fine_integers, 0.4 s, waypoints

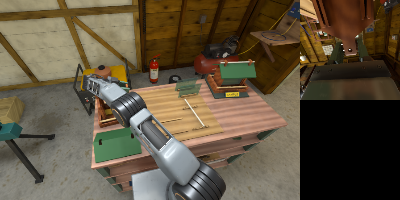R 604 165 1068, 6 -91 -42, 100 7 0, 40. Base. Head -12 48. Camera 17 150 1600, 65 -14 -74, -21 -98 0
60438,16471,106764,14542,15681,-9343,3969,0,0,0,-2098,8384

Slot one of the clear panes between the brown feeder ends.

60609,18612,109939,14742,15765,-9264,2355,1,0,2,-2089,8384
